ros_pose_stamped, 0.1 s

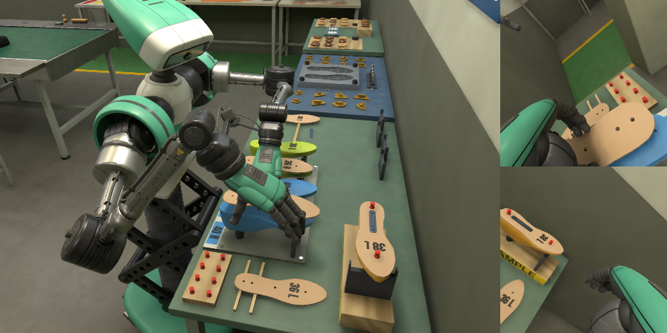R 429 -430 332, 0 0 -100, 100 0 0, 96, tips 15 -12 123, 21 106 124, 4 106 125, -13 107 122, -28 104 102. L 361 -170 182, 0 -1 -100, -1 100 -1, 41, tips 14 -18 124, 23 -73 125, 7 -76 125, -10 -43 56, -22 -42 51. Base. Camera 530 -924 802, -20 80 -56, 97 23 -3
right_pose: {position: {x: 0.4291, y: -0.4298, z: 0.3321}, orientation: {x: -0.707, y: -0.707, z: 0.000, w: 0.000}}
right_gripper: {position: 0.0960}
right_thumb: {thumb_x: 0.0149, thumb_y: -0.0120, thumb_z: 0.1231}
right_index: {index_x: 0.0211, index_y: 0.1056, index_z: 0.1242}
right_middle: {middle_x: 0.0039, middle_y: 0.1063, middle_z: 0.1253}
right_ring: {ring_x: -0.0125, ring_y: 0.1067, ring_z: 0.1216}
right_little: {little_x: -0.0281, little_y: 0.1044, little_z: 0.1022}
left_pose: {position: {x: 0.3613, y: -0.1702, z: 0.1824}, orientation: {x: 0.003, y: -1.000, z: 0.003, w: 0.001}}
left_gripper: {position: 0.0414}
left_thumb: {thumb_x: 0.0139, thumb_y: -0.0180, thumb_z: 0.1243}
left_index: {index_x: 0.0229, index_y: -0.0731, index_z: 0.1252}
left_middle: {middle_x: 0.0065, middle_y: -0.0757, middle_z: 0.1255}
left_ring: {ring_x: -0.0098, ring_y: -0.0429, ring_z: 0.0561}
left_little: {little_x: -0.0222, little_y: -0.0417, little_z: 0.0511}
base: {forward: 0.0000, left: 0.0000, turn_left: 0.000}

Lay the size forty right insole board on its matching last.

right_pose: {position: {x: 0.4291, y: -0.4297, z: 0.3320}, orientation: {x: -0.707, y: -0.707, z: 0.000, w: 0.000}}
left_pose: {position: {x: 0.3595, y: -0.1681, z: 0.1806}, orientation: {x: 0.003, y: -1.000, z: 0.003, w: 0.000}}
left_gripper: {position: 0.0261}
left_thumb: {thumb_x: 0.0174, thumb_y: -0.0456, thumb_z: 0.1172}
left_index: {index_x: 0.0226, index_y: -0.0611, index_z: 0.1222}
left_middle: {middle_x: 0.0056, middle_y: -0.0614, middle_z: 0.1208}
left_ring: {ring_x: -0.0100, ring_y: -0.0431, ring_z: 0.0566}
left_little: {little_x: -0.0219, little_y: -0.0418, little_z: 0.0511}
